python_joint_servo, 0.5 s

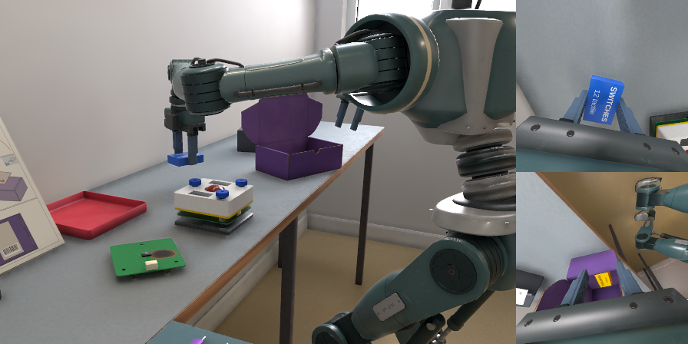R joints 81 57 -82 109 -81 74 -38, 438 -175 121, 1 38 -92, -100 3 0, 50. L joints 75 53 -74 82 -99 92 -60, 523 341 79, 0 0 -100, -100 -4 0, 49. Torso joints 314. Base. Camera -477 963 372, 73 -63 -27, -65 -76 2
right.servo_j([1.422, 0.991, -1.438, 1.901, -1.405, 1.291, -0.668])
right.gripper.move(0.050)
left.servo_j([1.301, 0.916, -1.297, 1.424, -1.736, 1.602, -1.048])
left.gripper.move(0.049)
torso.move(0.314)
base.move(0.000, 0.000, 0.000)

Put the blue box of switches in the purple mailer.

right.servo_j([1.287, 1.083, -1.361, 1.728, -1.056, 1.117, -1.073])
left.servo_j([1.313, 0.838, -1.292, 1.712, -1.717, 1.682, -0.711])
left.gripper.move(0.048)
torso.move(0.313)
